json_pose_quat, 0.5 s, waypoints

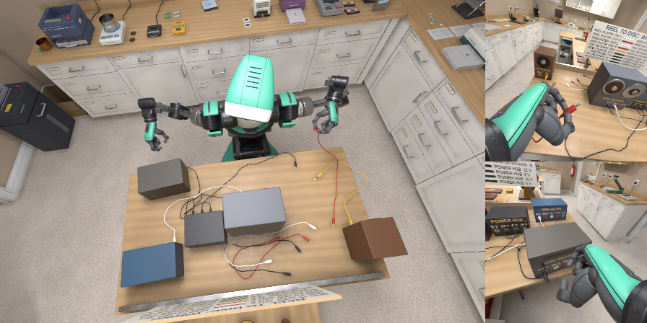R 251 -462 155, 28 39 -87, 82 -57 0, 14, tips 17 27 106, 18 67 108, 6 43 74, -10 40 66, -21 39 60. L 339 271 274, 25 -70 -67, -93 -36 2, 1, tips 19 -34 106, 19 -55 108, 7 -46 63, -10 -44 56, -23 -42 51. Base. Camera 845 -70 1110, -43 0 -90, 11 99 -5
{"right": {"position": [0.251, -0.462, 0.155], "rotation": [0.114, -0.859, -0.447, -0.223], "gripper": 0.014, "thumb": [0.017, 0.027, 0.106], "index": [0.018, 0.067, 0.108], "middle": [0.006, 0.043, 0.074], "ring": [-0.010, 0.040, 0.066], "little": [-0.021, 0.039, 0.060]}, "left": {"position": [0.339, 0.271, 0.274], "rotation": [0.237, 0.755, -0.515, 0.329], "gripper": 0.001, "thumb": [0.019, -0.034, 0.106], "index": [0.019, -0.055, 0.108], "middle": [0.007, -0.046, 0.063], "ring": [-0.010, -0.044, 0.056], "little": [-0.023, -0.042, 0.051]}, "base": [0.000, 0.000, 0.000]}

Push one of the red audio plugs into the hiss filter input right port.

{"right": {"position": [0.252, -0.462, 0.154], "rotation": [0.114, -0.860, -0.445, -0.222], "thumb": [0.017, 0.026, 0.106], "index": [0.017, 0.068, 0.108], "middle": [0.007, 0.043, 0.073], "little": [-0.021, 0.039, 0.059]}, "left": {"position": [0.339, 0.247, 0.268], "rotation": [0.244, 0.746, -0.531, 0.319], "gripper": 0.000, "thumb": [0.022, -0.051, 0.097], "index": [0.023, -0.040, 0.098], "middle": [0.007, -0.046, 0.061], "ring": [-0.010, -0.044, 0.054], "little": [-0.022, -0.043, 0.050]}}
